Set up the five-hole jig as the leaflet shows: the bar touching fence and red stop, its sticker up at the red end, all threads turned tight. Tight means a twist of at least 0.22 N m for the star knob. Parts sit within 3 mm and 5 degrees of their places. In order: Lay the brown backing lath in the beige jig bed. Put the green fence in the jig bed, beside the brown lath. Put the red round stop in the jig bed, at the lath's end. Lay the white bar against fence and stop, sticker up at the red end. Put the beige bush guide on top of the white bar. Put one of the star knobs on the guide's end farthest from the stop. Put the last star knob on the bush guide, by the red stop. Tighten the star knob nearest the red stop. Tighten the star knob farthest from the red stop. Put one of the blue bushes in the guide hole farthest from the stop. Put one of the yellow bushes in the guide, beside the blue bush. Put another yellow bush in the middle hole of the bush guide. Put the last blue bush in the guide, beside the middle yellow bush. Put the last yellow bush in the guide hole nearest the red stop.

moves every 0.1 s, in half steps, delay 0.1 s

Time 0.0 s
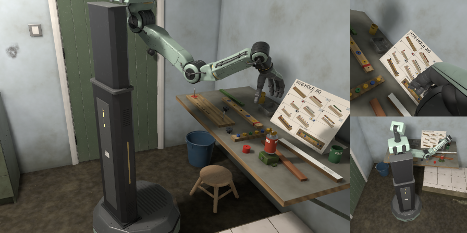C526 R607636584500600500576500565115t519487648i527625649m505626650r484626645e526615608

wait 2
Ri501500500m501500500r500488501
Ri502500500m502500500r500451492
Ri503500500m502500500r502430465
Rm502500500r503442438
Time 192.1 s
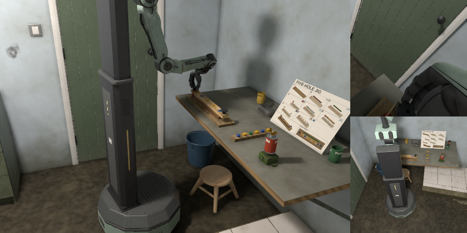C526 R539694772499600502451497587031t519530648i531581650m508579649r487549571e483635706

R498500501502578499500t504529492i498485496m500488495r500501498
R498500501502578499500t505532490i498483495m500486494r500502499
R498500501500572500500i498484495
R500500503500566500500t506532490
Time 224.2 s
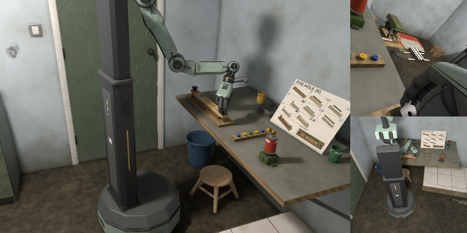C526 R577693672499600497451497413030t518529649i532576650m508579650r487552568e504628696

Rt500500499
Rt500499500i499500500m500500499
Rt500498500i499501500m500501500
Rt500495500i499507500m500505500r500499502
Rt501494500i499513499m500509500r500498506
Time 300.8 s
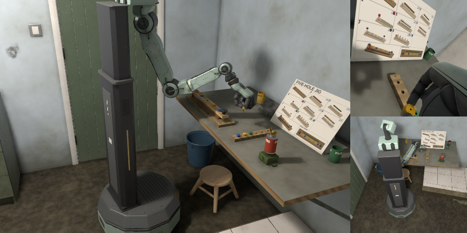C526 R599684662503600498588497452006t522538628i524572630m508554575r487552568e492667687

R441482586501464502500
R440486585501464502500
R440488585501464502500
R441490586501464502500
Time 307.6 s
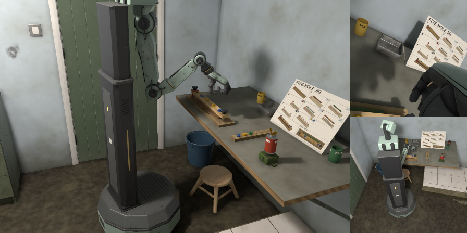C526 R570676683502600500599498487018t522530628i523583630m508552590r487548579e471672691

R535504397497538500500
R536506399499538498500
R535510400499538498500
R535514400497538500500
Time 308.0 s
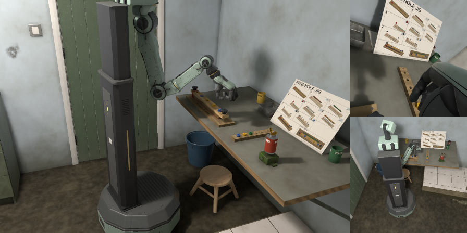C526 R579676658502600499590498456018t522530628i523583630m508552590r487548579e482670686

R535518400497536500500
R533524401497534500500
R533536407499534498500
R530548416499532498500
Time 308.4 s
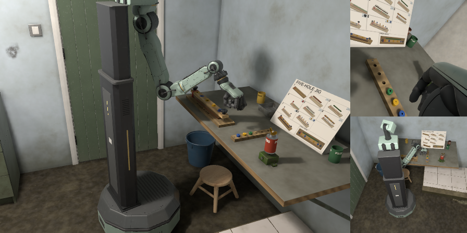C526 R586681636501600499575498434018t522530628i523583630m508552590r487548579e491667680

R522558436497524500500
R513562459497516500500
R506556479
R503544495
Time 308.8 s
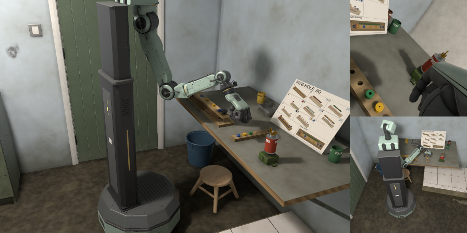C526 R590693623501600499563499422018t522530628i523583630m508552590r487548579e493666678

R501526502499500498500
hold
hold
hold
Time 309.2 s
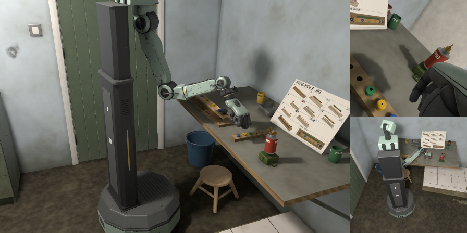C526 R590698623501600498563498422018t522530628i523583630m508552590r487548579e492666678

R498514501
R500528503
R500540503
R501544502
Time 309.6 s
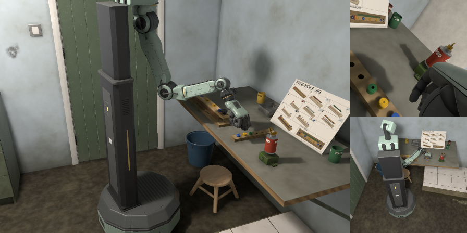C526 R590701623501600498563498422018t522530628i523583630m508552590r487548579e491666679

R500542500
R500534500
R498528501
R498522501
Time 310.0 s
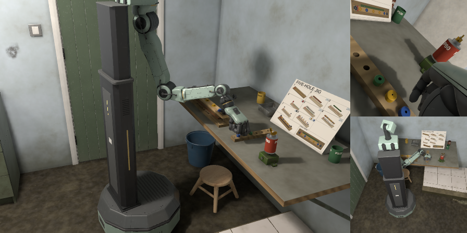C526 R590710623501600498563498422018t522530628i523583630m508552590r487548579e489667680

R500512500
hold
hold
Rt500501500i500499500
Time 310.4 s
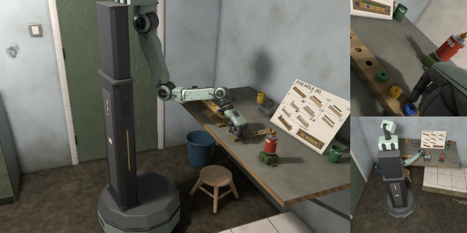C526 R590713623501600498563498422018t522530628i523582630m508552590r487548579e489667680

Rt500505500i500495500
hold
Ri500495500
Ri500495500
Rt500501500i500495500
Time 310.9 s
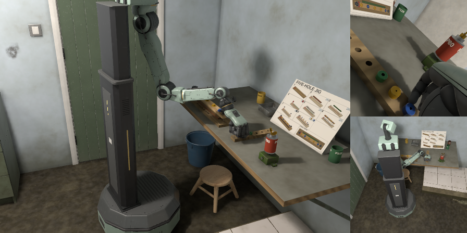C526 R590713623501600498563498422011t522535628i523577630m508552590r487548579e489667680

Rt500502500i500495500
Rt500503500i500499500
Rt500499500
Rt501501499i501497498m500500499r500500499
Rt501504498i501494497m500500496r500500497
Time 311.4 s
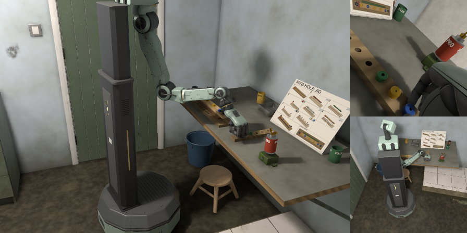C526 R590713623501600498563498422008t522536629i524574631m508552590r487548579e489667680

Rt501507498i501492497r500500496
Ri501494498m500500496
Rt500507498i501493498m500500496r500500497
Rm500500496r500500497
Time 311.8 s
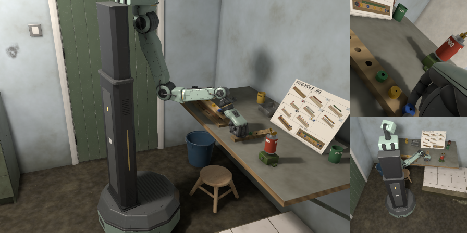C526 R590713623501600498563498422006t522537628i524572630m508552585r487548575e489667680

Ri501493497m500500496r500500497
Rm500500496r500501497
Rm500500496r500501497
hold
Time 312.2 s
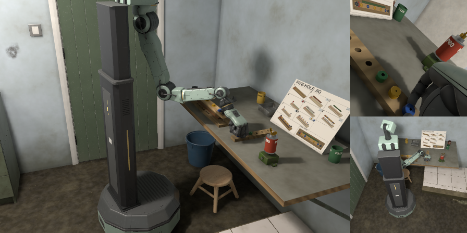C526 R590713623501600498563498422006t522538628i524572631m508553579r487549571e489667680

Rm500501497r500501497
hold
hold
Rr500502499
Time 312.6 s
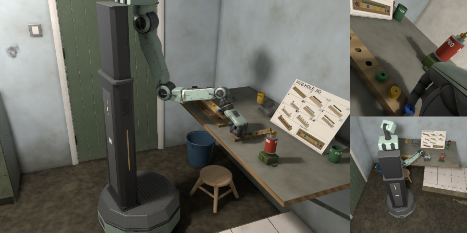C526 R590713623501600498563498422006t522538628i524572631m508554576r487550568e489667680

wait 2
R500490500
R498480501
R500476500
R501474502
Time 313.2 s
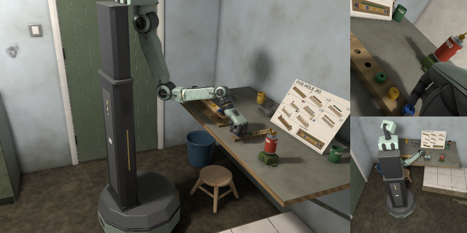C526 R590710623502600498563498422006t522538628i524572631m508554576r487552567e489667680

R500464503
R498450510
R490440529500492500500
R482438551500484500500
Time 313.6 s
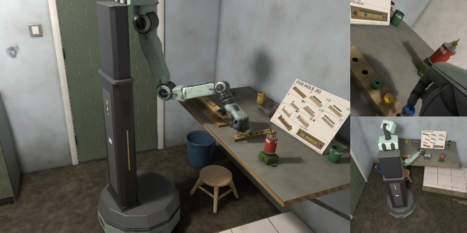C526 R590703625502600498563497422006t522538628i524572631m508554576r487552567e490667680

R475444571500478500500
R470452586500474500500
R466460595501472502500
R466468597501470502500
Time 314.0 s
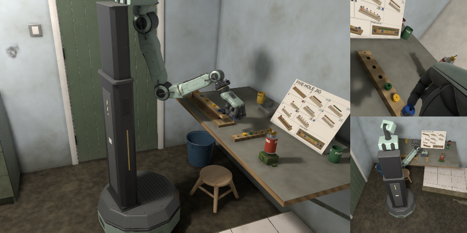C526 R584689642503600497576496435006t522538628i524572631m508554576r487552567e482670685

R467474599501470502500
R467478602501468502500
R464482601501468502500
R464484601501468502500
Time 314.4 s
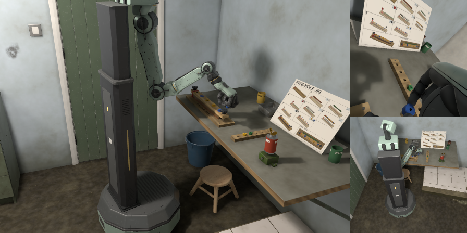C526 R578684661503600497587496451006t522538628i524572631m508554576r487552567e475671689

R465486603501466502500
R465488603504466502500
R464490601504468502500
R467490602501468502500
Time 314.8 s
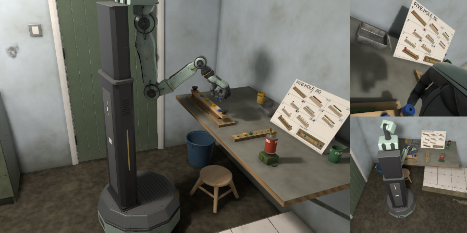C526 R570680683503600498597497474006t522538628i524572631m508554576r487552567e467672692

R465494603501466502500
R465496603503466500500
R465498603503468500500
R465500603501470502500
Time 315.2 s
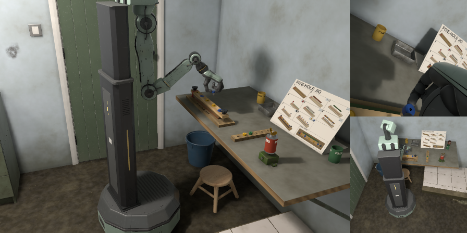C526 R562679705503600499600497498006t522538628i524572631m508554576r487552567e461672693

R465506603501470502500
R465514603503470500500
R466526597504472502500
R468536588503474503500
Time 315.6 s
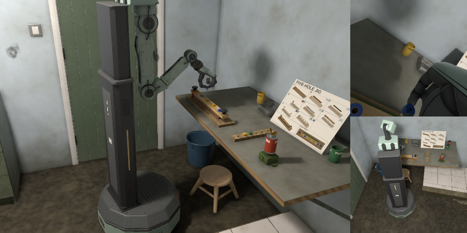C526 R555680728503600499598497521006t522538628i524572631m508554576r487552567e458672692

R477546567503480500500
R486554543503488500500
R492552522t502506497
R498540507
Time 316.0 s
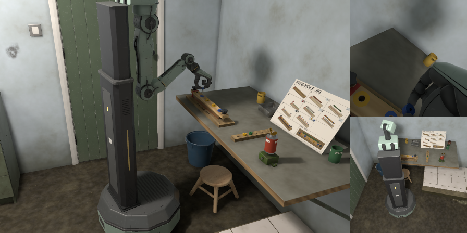C526 R549690743502600500594498535006t522538628i524572631m508554576r487552567e454672690

R498522501
hold
hold
hold
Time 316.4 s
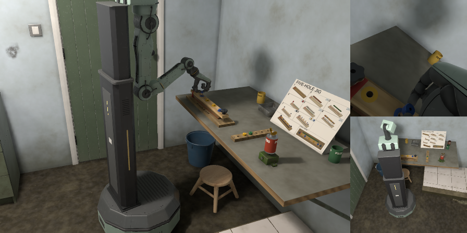C526 R549694744502600501594497535006t523537628i524572630m508554576r487552567e453672689

R502504499
R502506496502500499500
R500506497
R500506500
R500508500
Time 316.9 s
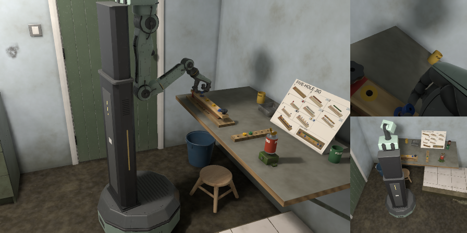C526 R549696743503600502594497535006t523537628i524572630m508554576r487552567e452672688

R500506500
R500504500
R500504500
hold
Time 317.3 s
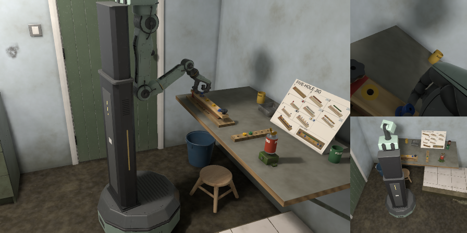C526 R549697743503600501594497535006t523537628i524572630m508554576r487552567e451672688

hold
hold
hold
hold
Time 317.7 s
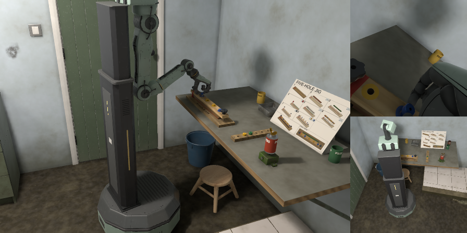C526 R549697743503600501594497535006t523537628i524572630m508554576r487552567e451672688

R500504500
R500510500
R499512498499500498500
R499510498
R500506500
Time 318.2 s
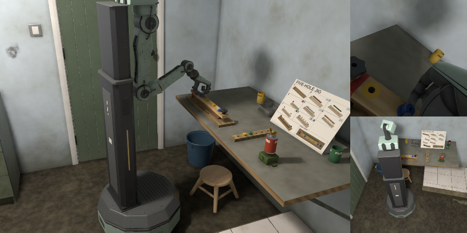C526 R549699743503600501594496535006t523537628i524572630m508554576r487552567e450672688

hold
hold
hold
Rt500503499i500496499
Rt500499500i500499500
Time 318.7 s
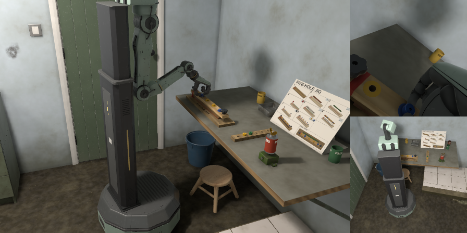C526 R549700743504600501594496535006t523537628i524572630m508554576r487552567e450672687

Ri500501500
hold
Rt500499499i500501499
hold
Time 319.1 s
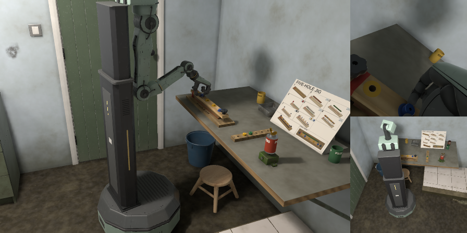C526 R549700743504600501594496535009t522536628i524574631m508554576r487552567e450672687

Rt500494500i499505499m500500501r500500501
Rt500494501i499508500m500499506r500498505
Rt500496501m500500507r500499506
Rm500500507r500499506
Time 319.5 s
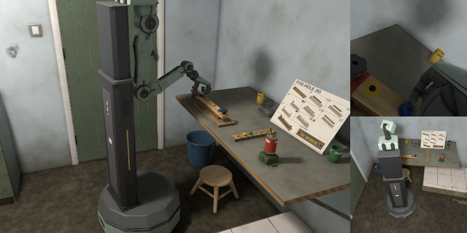C526 R549700743504600501594496535018t522530628i523581630m508553581r487550572e450672687

Rm500500507r500499506
Rt500501500m500499506r500498505
Rr500498504
Rm500500502
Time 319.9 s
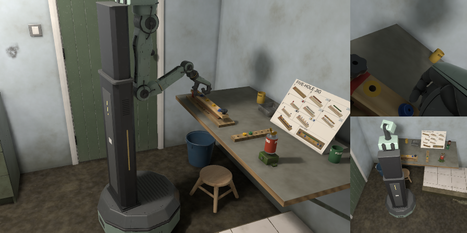C526 R549700743504600501594496535018t522530629i523582630m508552588r487549578e450672687

hold
hold
R500484500
R500466500
R502448496
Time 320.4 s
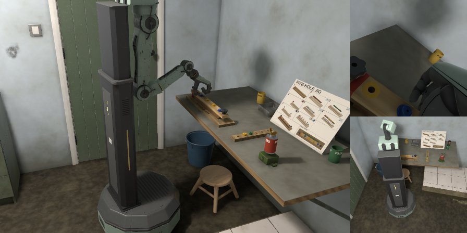C526 R549697743504600501594496535018t522531628i523582630m508552589r487548579e450672688

R506438485500502500500
R516438466500510500500
R526446443500518500500
R535456425500522500500
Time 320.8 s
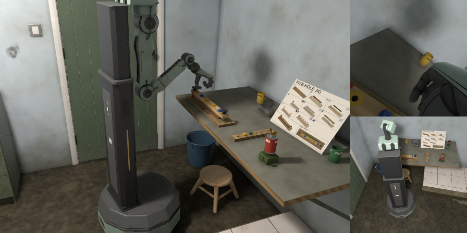C526 R553683736504600501596496528018t522531628i523582630m508552589r487548579e456672691

R539466414498526501500
R541476408498528501500
R543482404498528501500
R543488404498530501500
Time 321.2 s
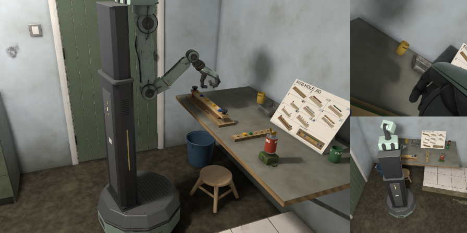C526 R561677716503600501600496509018t522531628i523582630m508552589r487548579e462672693

R543492404497532500500
R544494405497532500500
R544498405497532500500
R544500405499532498500
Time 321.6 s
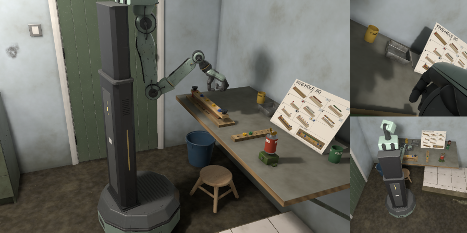C526 R569675697503600500599497488018t522531628i523582630m508552589r487548579e468672693

R544502402499532498500
R544502402497532500500
R543504404497532500500
R543506404497532500500
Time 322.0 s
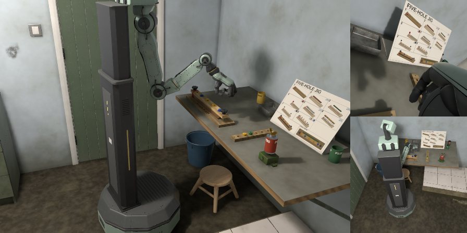C526 R580676673503600499592497462018t522531628i523582630m508552589r487548579e480670690

R543508404498530501500
R544512402500530500500
R544516405499530498500
R544520405497530500500
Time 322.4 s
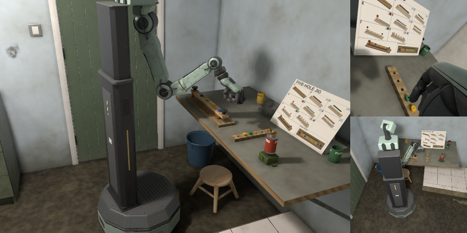C526 R589678652502600500581498442018t522531628i523582630m508552589r487548579e490667685

R543524406497530500500
R541534410499528498500
R537544419499524498500
R528554439496518498500
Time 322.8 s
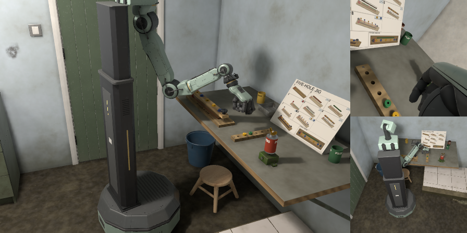C526 R598685633501600499568499426018t522531628i523582630m508552589r487548579e499663679

R518558459496512498500
R509554480499508498500
R503544495
R500526500
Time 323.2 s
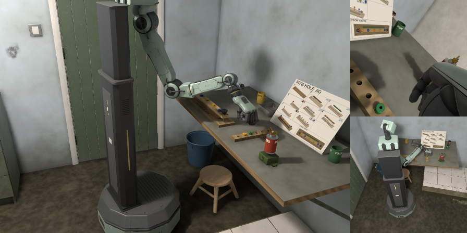C526 R600696627501600499563498422018t522531628i523582630m508552589r487548579e499663677

hold
hold
hold
R500514503
R498528501
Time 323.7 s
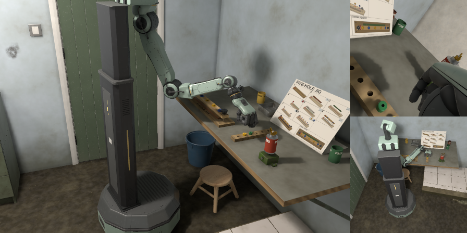C526 R600698627502600498563498422018t522531628i523582630m508552589r487548579e499663678

R497540500
R497546500497500500500
R497544503
R497536503
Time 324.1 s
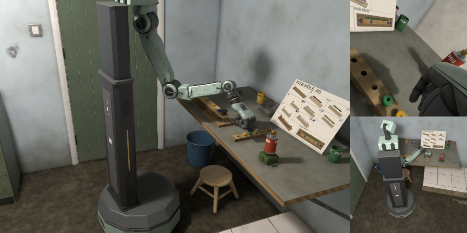C526 R600707627501600497563497422018t522531628i523582630m508552589r487548579e496664679

R500528500
R500522500
R500512500
hold
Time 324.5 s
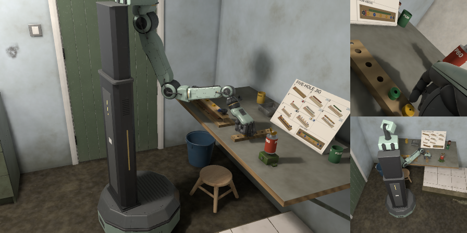C526 R600712627502600497563497422018t522531628i523582630m508552589r487548579e496665679

hold
Rt500501500i500499500
Rt500505500i501495500
hold
Ri501495500
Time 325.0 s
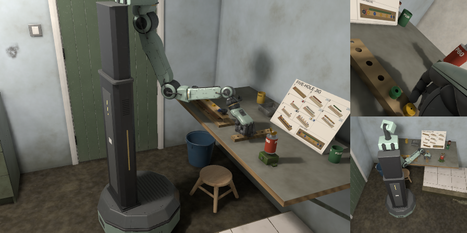C526 R600713627502600497563497422014t522533628i523579630m508552589r487548579e496665679

Ri500495500
Rt500501500
Rt500502500i500495500
Rt500503500i500501500
Rt500500499i500499500
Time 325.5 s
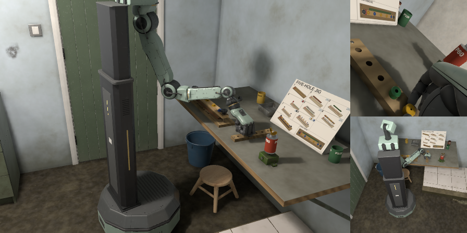C526 R600713627502600497563497422007t522537629i524574631m508552589r487548579e496665679

Rt500502498i500497498m500500498r500501499
Rt500505498i501493497m500499496r500500496
Rt501506498i501493497
Rt501506498i501493497m500500496r500500496
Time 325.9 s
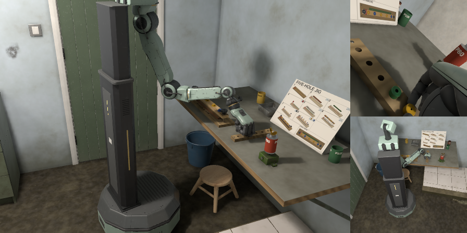C526 R600713627502600497563497422006t522537628i524573630m508552586r487548576e496665679

Rt501506498m500500496r500500497
Ri501493498m500500496r500500497
Rm500500496r500501497
Rm500500496r500501497
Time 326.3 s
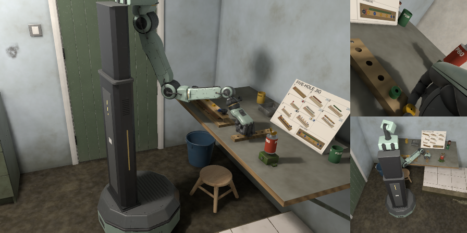C526 R600713627502600497563497422005t522538628i524572630m508552582r487548573e496665679

hold
Rm500501497r500501497
hold
hold
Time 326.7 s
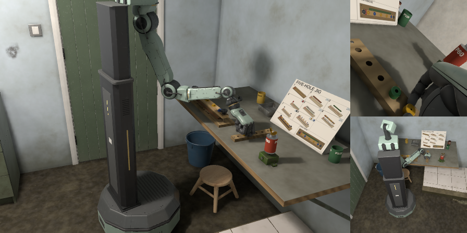C526 R600713627502600497563497422006t522538628i524572630m508553577r487550569e496665679

Rm500501499r500502499
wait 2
R498490501
R498482501
R500476500
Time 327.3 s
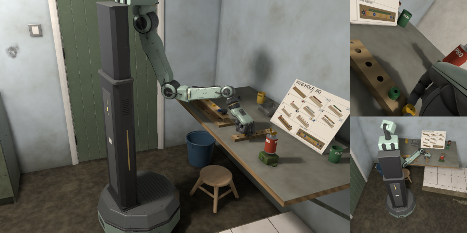C526 R600711627502600497563497422006t522538628i524572631m508554576r487552568e496665679

R500474500
R500464503
R498456510500496500500
R490446526500490500500
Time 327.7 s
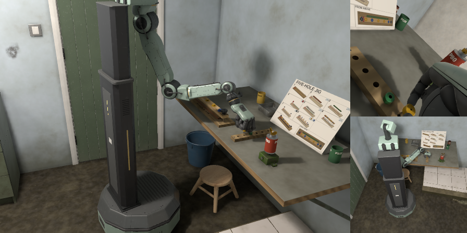C526 R599703628502600497564496423007t522537628i524572631m508554576r487552568e496665679

R481442546501484502500
R474444567500480500500
R469452582500478500500
R465462590500476500500
